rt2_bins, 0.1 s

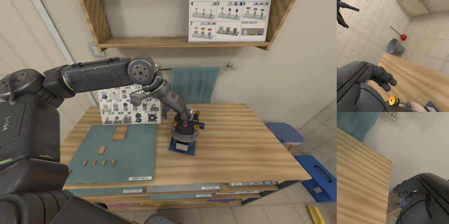R 419 -384 383, 0 0 -100, 100 0 0, 81, tips 13 -10 103, 18 89 104, 3 90 105, -11 90 102, -24 88 86. L 414 91 322, 16 1 -99, 1 100 2, 60, tips 13 -3 105, 20 -76 106, 6 -76 105, -8 -34 56, -18 -33 50. Base. Head 18 42. Camera 132 25 617, 71 23 -67, 31 -95 0

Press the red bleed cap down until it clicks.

0 128 128 128 128 128 128 0 128 128 128 128 128 128 128 128 128 128 128 128 128 128 128 126 129 129 128 129 130 64 128 128 128 128 128 128 128 128 128 128 128 128 128 128 128 128 128 128 128 128
